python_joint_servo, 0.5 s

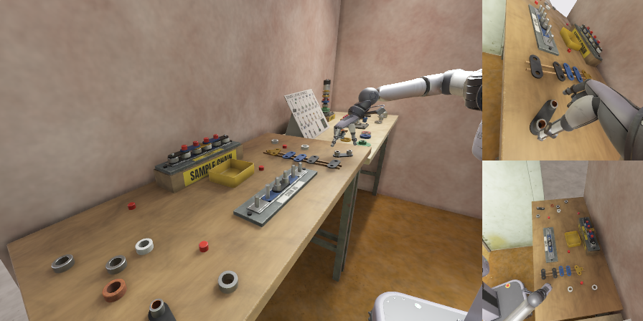R joints 81 96 91 122 -82 -46 -4, 409 -262 52, -7 14 -99, 89 46 1, 55, tips 13 -7 104, 12 85 105, 5 37 62, -8 34 55. Torso joints 706. Base. Camera 428 661 340, 40 -84 -38, -91 -41 -6
arm.servo_j([1.408, 1.684, 1.595, 2.124, -1.424, -0.801, -0.075])
arm.gripper.move(0.055)
arm.move_thumb(0.013, -0.007, 0.104)
arm.move_index(0.012, 0.085, 0.105)
arm.move_middle(0.005, 0.037, 0.062)
arm.move_ring(-0.008, 0.034, 0.055)
torso.move(0.706)
base.move(0.000, 0.000, 0.000)

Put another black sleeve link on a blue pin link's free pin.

arm.servo_j([1.398, 1.679, 1.580, 2.121, -1.439, -0.787, -0.069])
arm.gripper.move(0.056)
arm.move_index(0.013, 0.085, 0.105)
arm.move_middle(0.005, 0.036, 0.062)
